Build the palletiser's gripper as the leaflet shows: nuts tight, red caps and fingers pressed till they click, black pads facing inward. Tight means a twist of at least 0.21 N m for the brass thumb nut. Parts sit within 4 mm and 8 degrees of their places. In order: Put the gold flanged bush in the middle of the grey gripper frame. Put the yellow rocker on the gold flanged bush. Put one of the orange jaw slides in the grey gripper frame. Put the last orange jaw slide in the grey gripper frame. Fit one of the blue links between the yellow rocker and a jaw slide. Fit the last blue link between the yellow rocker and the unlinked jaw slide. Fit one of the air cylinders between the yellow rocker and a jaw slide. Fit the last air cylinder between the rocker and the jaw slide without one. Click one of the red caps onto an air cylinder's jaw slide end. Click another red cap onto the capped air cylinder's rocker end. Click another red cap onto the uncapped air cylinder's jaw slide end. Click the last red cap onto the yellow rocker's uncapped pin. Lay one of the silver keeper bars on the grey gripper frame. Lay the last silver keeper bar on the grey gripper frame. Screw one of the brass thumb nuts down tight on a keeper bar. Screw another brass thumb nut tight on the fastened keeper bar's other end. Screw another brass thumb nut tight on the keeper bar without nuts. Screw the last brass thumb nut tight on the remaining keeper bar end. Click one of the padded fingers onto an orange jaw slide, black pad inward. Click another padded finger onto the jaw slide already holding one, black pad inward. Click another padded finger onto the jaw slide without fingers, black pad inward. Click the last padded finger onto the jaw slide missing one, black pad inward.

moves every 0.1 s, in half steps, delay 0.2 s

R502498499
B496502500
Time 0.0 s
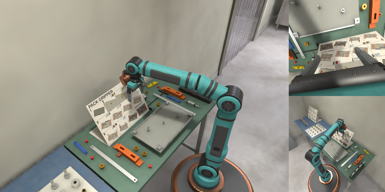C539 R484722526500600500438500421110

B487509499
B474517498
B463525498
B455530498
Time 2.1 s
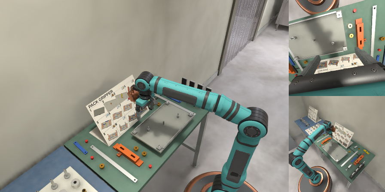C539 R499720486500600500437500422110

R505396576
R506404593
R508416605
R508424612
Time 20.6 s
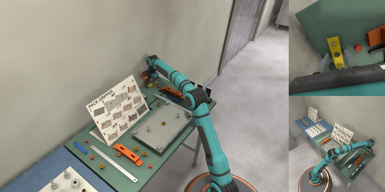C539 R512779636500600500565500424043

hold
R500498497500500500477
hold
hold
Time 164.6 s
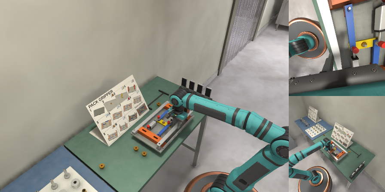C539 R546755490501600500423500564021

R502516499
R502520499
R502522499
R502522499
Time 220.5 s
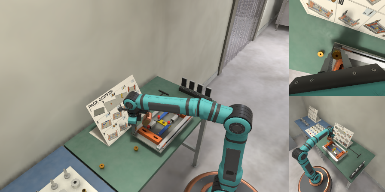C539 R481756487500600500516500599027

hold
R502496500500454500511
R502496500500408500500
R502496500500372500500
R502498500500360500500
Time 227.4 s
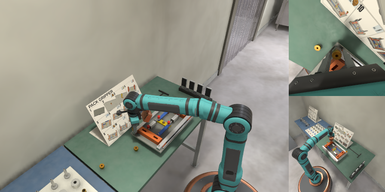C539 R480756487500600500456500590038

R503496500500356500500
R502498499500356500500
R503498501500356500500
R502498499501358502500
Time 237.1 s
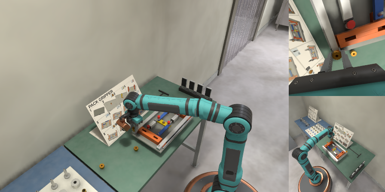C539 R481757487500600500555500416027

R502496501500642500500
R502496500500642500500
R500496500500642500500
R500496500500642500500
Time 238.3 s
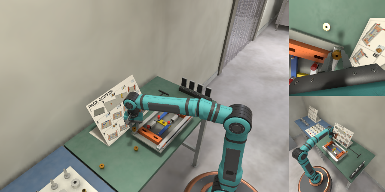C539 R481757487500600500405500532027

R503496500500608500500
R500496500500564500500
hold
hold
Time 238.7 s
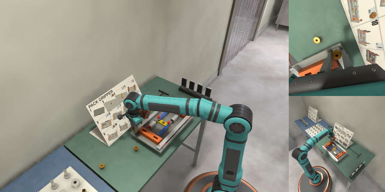C539 R481757487499600500450500586030

R502496501500504500490
hold
hold
hold
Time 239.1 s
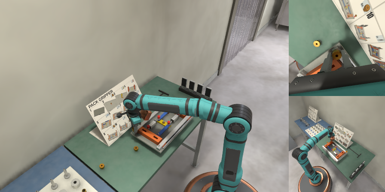C539 R481757487500600500455500589029

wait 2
R502496501500530500500
R502496501500554500500
R502496501500552500500
R502496501500532500500
hold
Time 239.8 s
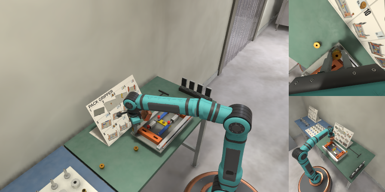C539 R481757487500600500472500596029

R502498500500502500504
hold
hold
hold
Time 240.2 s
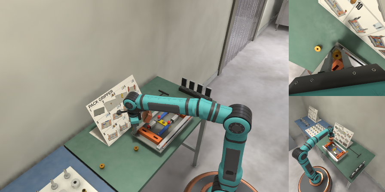C539 R481756487500600500481500598028

hold
R502498500502498500512
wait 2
R502496498500500502500
R502484498500494500500
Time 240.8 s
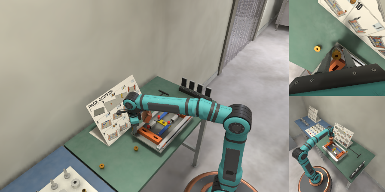C539 R481757487500600500480500598040

R502462498500484500500
R503450495500462500500
R503452488500434500500
R505466483500410500500
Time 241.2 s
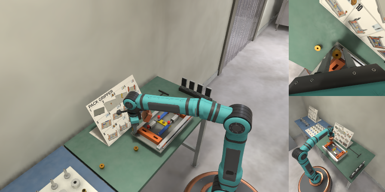C539 R481753487500600500475500597040

R505480478500396500500
R505492475500392500503
R504500473499392502500
R504506472500392500500
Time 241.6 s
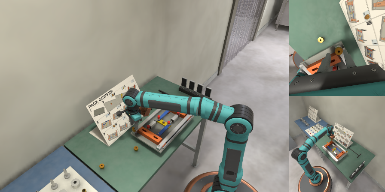C539 R481748484500600500431500572040

R505510471500392500500
R506512469500392500500
R506514469500392500500
R507514469500392500500
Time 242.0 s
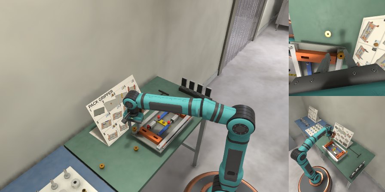C539 R481750479500600500402500518043

R506514470500392500500
R505516470498392502500
R505516470497392501500
R507518469499392502503
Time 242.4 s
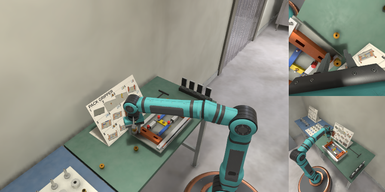C539 R482752474501600501410501456043

R507520470500392500500
R506528471500392500500
R504540469500392500500
R504554474498404501500
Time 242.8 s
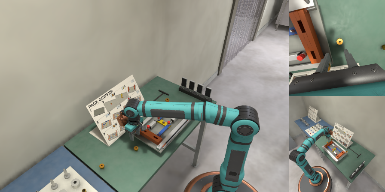C539 R483756469500600500453500411046

R505566480498428500500
R505560487500456500500
R502540494
R502516496500492502500
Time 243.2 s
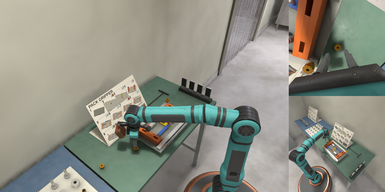C539 R483766465500600500504500400046

R502502500
hold
hold
hold
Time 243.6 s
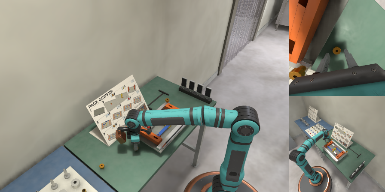C539 R483769464500600500510500400046

R504516500
R504534500
R504542500
R502536500
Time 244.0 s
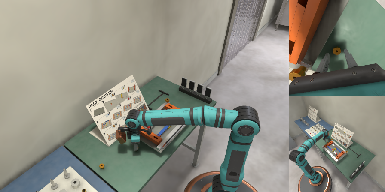C539 R483772465500600500510500400046

R502520498
R502510498500500500493
hold
R502498500
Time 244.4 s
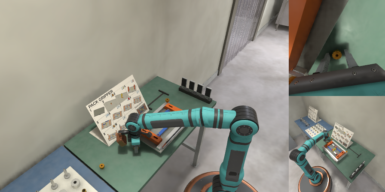C539 R483777464500600500510500400040

hold
R502496500500500500477
hold
R502498500
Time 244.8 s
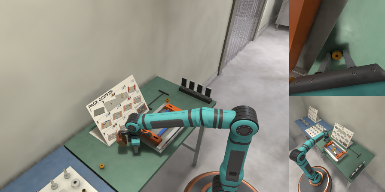C539 R483777464500600500510500400029

hold
R504492500
R506464501500492500500
R512432497500478500500
R531402493500452500500
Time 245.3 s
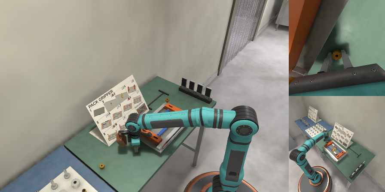C539 R483776465500600500511500401029

R555390486500426500500
R582400481500406500500
R601418475500394500500
R612440474500390500500
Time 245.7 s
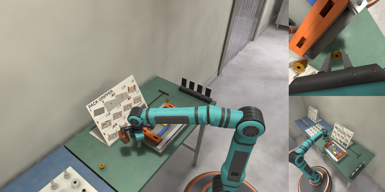C539 R490759463500600500545500411029

R619456472498388499500
R613472472499394499500
R603484476499406498500
R570498483499434498500
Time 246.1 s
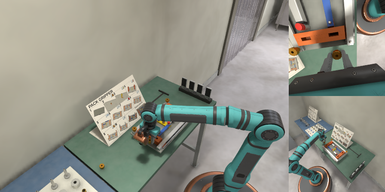C539 R509751458499600500590501456029

R539506491
hold
hold
hold
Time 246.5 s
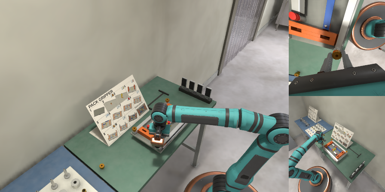C539 R518751456500600499599500483029

hold
R502502498
R502504498
R502510498
R502514500
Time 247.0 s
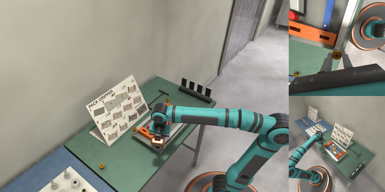C539 R518752456500600499599500483029

R502518500
R502518500500506500500
R502512500502544502500
R502504500502590502500
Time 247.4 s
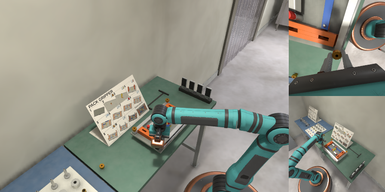C539 R518755456500600499598499482029

R502502500500624500500
R502502499500640500500
R502502499500642500500
R503502500500644500500
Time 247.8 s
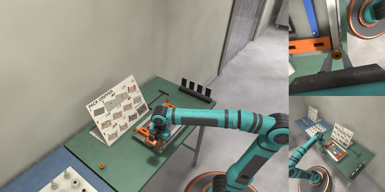C539 R518755456500600500572500430029

R503500499500644500500
R503500499500644500500
R502500500500644500500
R502500500500644500500
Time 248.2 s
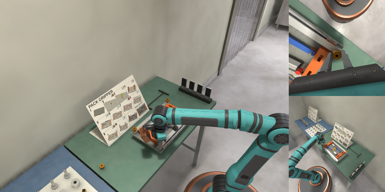C539 R518756456500600500497500400029

R502500500500644500500
R502500499500642500500
R502500499500642500500
R503500500500642500500
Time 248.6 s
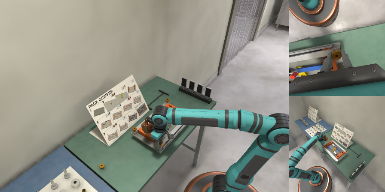C539 R518756456500600500424500435029

R503500499500642500500
R502500499500642500500
R502500498500642500500
R502500498500644500500
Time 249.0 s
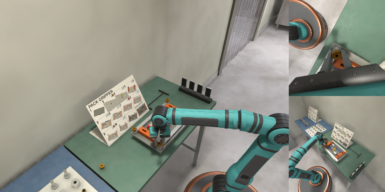C539 R518756456500600500401500512029

R502500499500644500500
R502500499500644500500
R501500499500642500500
R501500498500634500500
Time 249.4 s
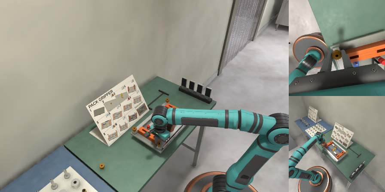C539 R518756456500600500443500582029

R503500499500596500500
R502500498500552500500
hold
hold
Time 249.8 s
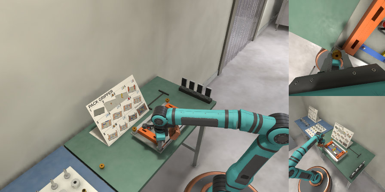C539 R518756456500600500500500600029

hold
hold
R502500500500454500510
R502500500500406500509
R502498500500370500500
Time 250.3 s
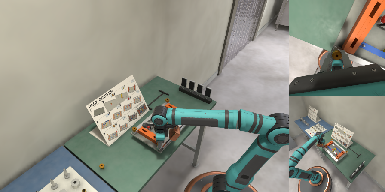C539 R518756456500600500502500600033

R502498498500360500500
R503498499500358500500
R503498499500358500500
R501498499500356500500
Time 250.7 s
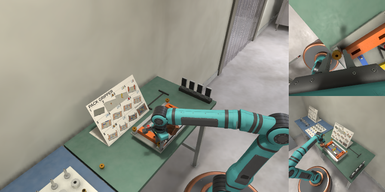C539 R518756456500600500436500577038

R502496499500356500500
R502496499500356500500
R502496500500358500500
R502498500500358502500
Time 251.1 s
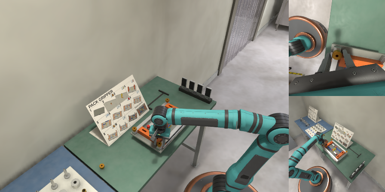C539 R518756456500600500400500504038

R502498501499358502500
R503498499499358502500
R501498498500356500500
R502498499500356500500
